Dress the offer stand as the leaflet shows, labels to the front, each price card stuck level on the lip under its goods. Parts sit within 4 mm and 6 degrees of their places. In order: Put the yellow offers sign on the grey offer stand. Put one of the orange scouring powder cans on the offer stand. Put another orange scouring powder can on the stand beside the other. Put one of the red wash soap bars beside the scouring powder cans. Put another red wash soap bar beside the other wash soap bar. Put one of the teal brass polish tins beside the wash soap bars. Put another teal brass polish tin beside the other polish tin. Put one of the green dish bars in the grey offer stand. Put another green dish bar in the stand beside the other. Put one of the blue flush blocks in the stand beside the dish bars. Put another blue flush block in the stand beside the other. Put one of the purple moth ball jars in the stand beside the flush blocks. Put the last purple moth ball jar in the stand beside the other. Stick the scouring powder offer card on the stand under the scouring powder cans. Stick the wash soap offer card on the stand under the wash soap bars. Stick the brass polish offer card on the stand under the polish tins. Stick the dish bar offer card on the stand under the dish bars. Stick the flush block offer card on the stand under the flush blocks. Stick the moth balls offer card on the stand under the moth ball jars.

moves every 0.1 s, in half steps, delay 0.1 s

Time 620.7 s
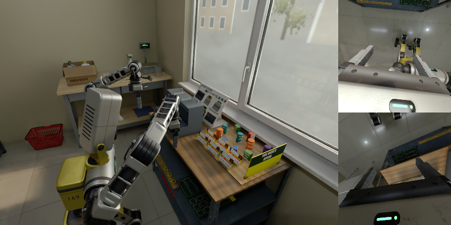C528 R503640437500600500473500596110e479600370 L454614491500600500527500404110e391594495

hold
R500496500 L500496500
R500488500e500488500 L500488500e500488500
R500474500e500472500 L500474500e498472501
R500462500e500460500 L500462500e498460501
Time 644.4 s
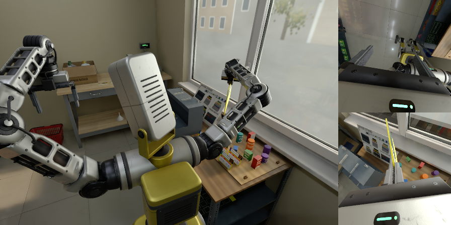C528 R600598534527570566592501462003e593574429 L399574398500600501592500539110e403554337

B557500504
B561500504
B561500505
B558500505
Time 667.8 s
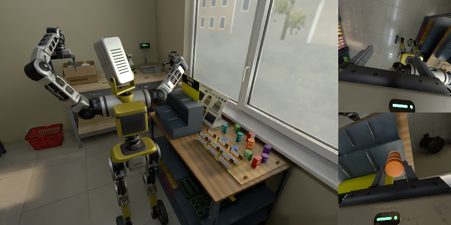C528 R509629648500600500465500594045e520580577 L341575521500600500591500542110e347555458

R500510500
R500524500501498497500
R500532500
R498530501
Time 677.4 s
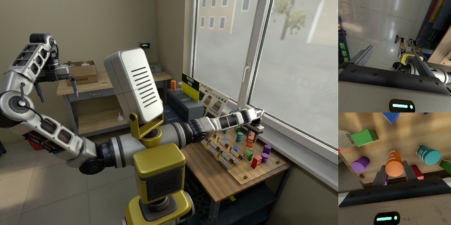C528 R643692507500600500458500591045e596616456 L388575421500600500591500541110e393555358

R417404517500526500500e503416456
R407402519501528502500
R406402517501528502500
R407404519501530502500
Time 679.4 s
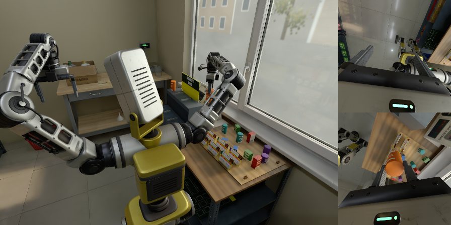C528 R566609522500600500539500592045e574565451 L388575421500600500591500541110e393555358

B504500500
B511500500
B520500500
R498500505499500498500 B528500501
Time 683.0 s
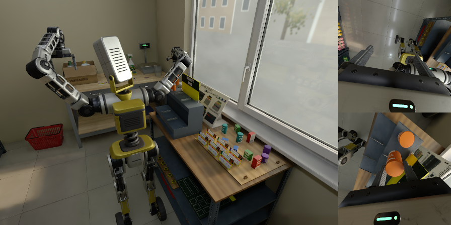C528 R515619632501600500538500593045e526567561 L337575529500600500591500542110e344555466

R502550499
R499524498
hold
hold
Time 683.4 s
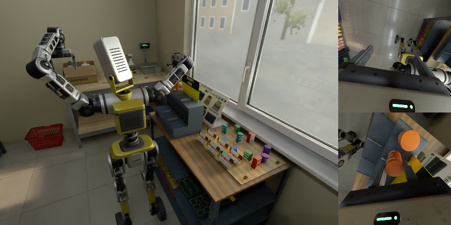C528 R515629632500600500539500592045e529571561 L337575529500600500591500542110e344555466

hold
R503510501497500499500
R504524500
R502532499
R502532499
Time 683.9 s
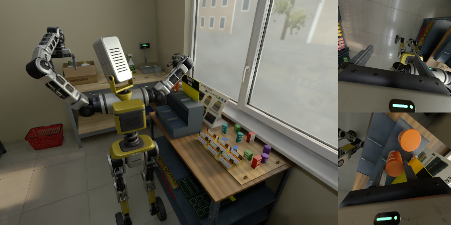C528 R515631633501600499539500592045e530572562 L337575529500600500591500542110e344555466

R500524500
R500514500
R499506498
hold
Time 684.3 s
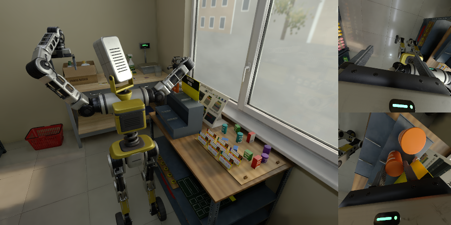C528 R516637632500600499539500592045e531573563 L337575529500600500591500542110e344555466

hold
R500502500
R500502500497500499515
hold
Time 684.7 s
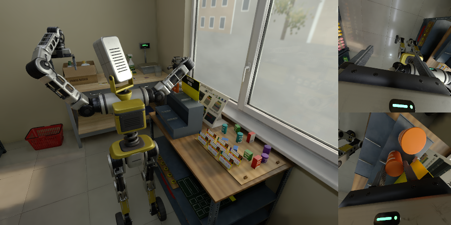C528 R516637632500600499539500592045e531573563 L337575529500600500591500542110e344555466

R500502500
hold
R500498500
R500482500
R500462500500500500496
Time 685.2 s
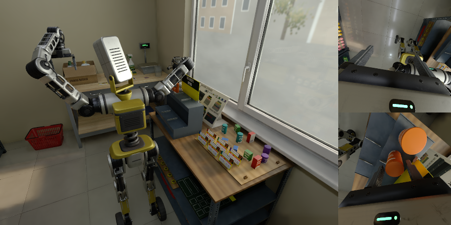C528 R516636632501600498539501592060e530573563 L337575529500600500591500542110e344555466

R500438500
R500420500
R500406500e473470495
R500404500e468468498
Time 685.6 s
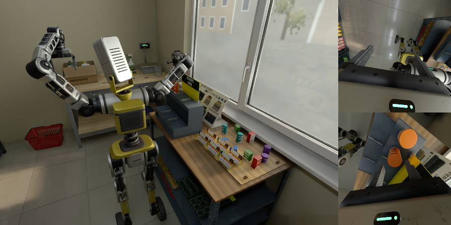C528 R516622632501600499539501592056e528570562 L337575529500600500591500542110e344555466

R498422501
R500450500500500500500
R500478500
R500494500
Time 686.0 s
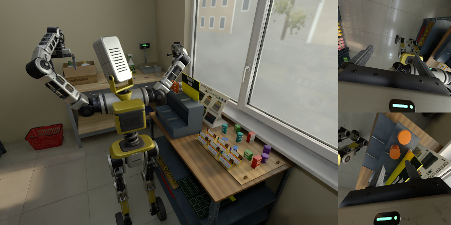C528 R515607632501600499539501592056e523565562 L337575529500600500591500542110e344555466

hold
hold
B497500500
B491500500
B481500500
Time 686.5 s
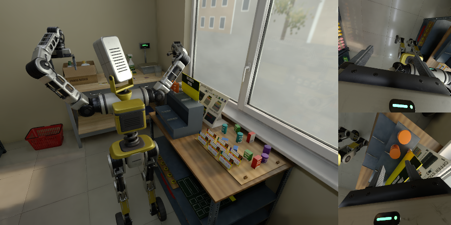C528 R516607632501600499539501592056e522565562 L337575528500600500591500542110e344555465

B471500500
B462500500
B454500499
B447500499
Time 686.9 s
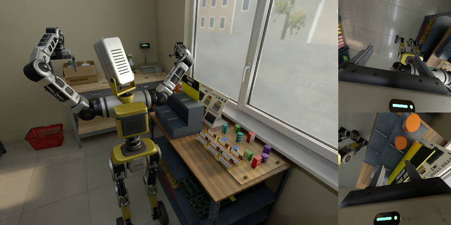C528 R521607619501600499539501592056e527565552 L343575516500600500591500542110e349555455

B441500500
B437500500
B434500500
B432500499
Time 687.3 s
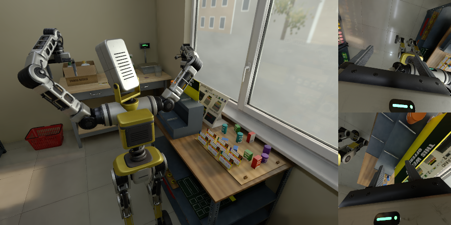C528 R533607595501600499539501592056e538565529 L354575492500600500591500542110e359555432

B432500499
B433500499
B436500500
B441500500
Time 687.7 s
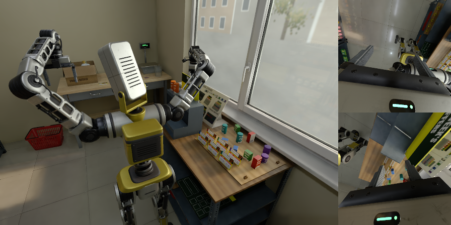C528 R546607568501600499539501592056e551565502 L367575465500600500591500542110e372555406

B447500500
B453500500
B461500500
B470500499
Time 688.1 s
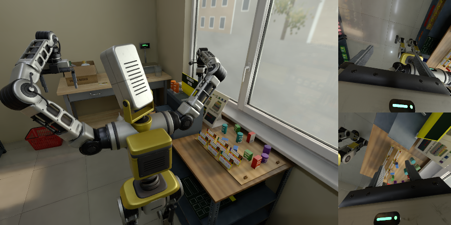C528 R555607548501600499539501592056e561565480 L376575445500600500591500542110e382555384

B479500499
B489500500
hold
hold
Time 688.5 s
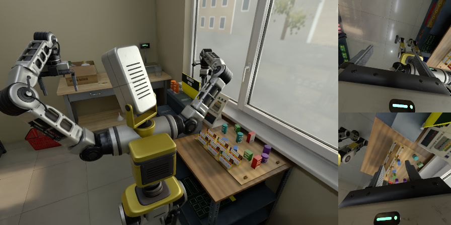C528 R559607540501600499539501592056e565565471 L380575438500600501591500542110e386555375

hold
hold
hold
R513512498503510501500
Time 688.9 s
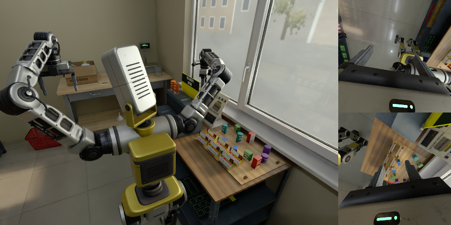C528 R558607541501600499539501592056e565565471 L379575438500600500591500542110e386555375

R530530497504522503500
R555552493507540505500
R576570491511556508500
R589582490513566509500
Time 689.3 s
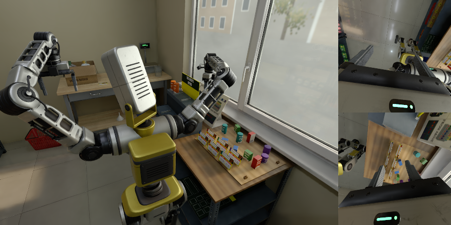C528 R567615540498600503559498581056e570567468 L379575438500600500591500542110e386555375

R592586488515570508500
R594588487515572508500e532524460
R597588488512572507500
R599588489513572505500
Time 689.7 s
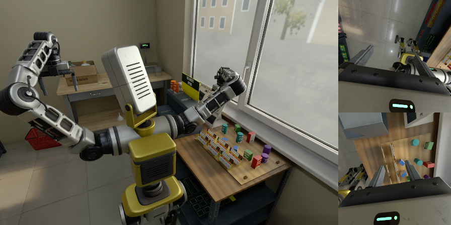C528 R587634537496599516592497540056e579575458 L380575438500600500591500542110e386555375

R601588488515572504500
R603588487515572499500
R603588487513574496500
R606588488514574493500
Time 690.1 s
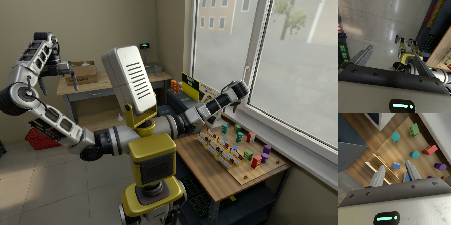C528 R609654535505596526599498486056e583579455 L380575438500600500591500542110e386555375

R607588485515572490500
R607586485514572488500
R604584484513572489500
R599582484513570489500
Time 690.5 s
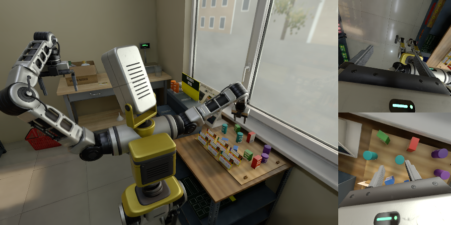C528 R632673532526593527577497436056e585585462 L379575438500600500591500542110e386555375

R593576485511564490500
R570556488509548491500
R545534491506530495500
R522514496503514496500
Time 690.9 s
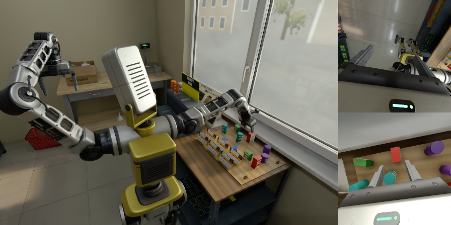C528 R649687529541589520544500410056e586597473 L380575438500600500591500542110e386555375

hold
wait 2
R500500500
hold
R499500503
